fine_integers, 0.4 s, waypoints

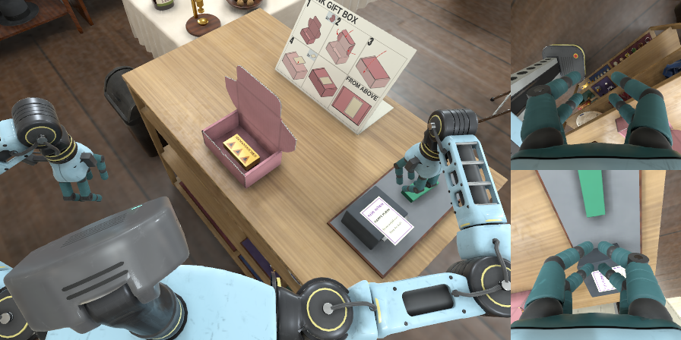R 410 -521 985, -1 0 -100, -91 -42 1, 5, tips 19 -11 131, 19 11 131, -19 11 132, -19 -11 131. L 349 250 1064, 0 0 -100, 100 0 0, 40, tips 19 28 131, 19 -28 131, -19 -28 131, -19 28 131. Base. Camera -15 -137 1715, 53 1 -85, 1 -100 -1
40989,-52105,98528,26381,-16943,-91,548,1859,-1104,13143,1857,1064,13146,-1857,1078,13153,-1857,-1077,13142,34876,24958,106406,-22189,-22214,48,4046,1857,2837,13085,1857,-2829,13122,-1857,-2824,13123,-1857,2815,13123,0,0,0

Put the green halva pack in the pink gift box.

45641,-60673,95550,27476,-15179,-49,5570,1859,-3597,13148,1857,3604,13149,-1857,3621,13148,-1857,-3617,13137,34898,24939,106403,-22194,-22220,68,4023,1857,2838,13082,1857,-2784,13147,-1857,-2784,13147,-1857,2782,13148,7,-14,3
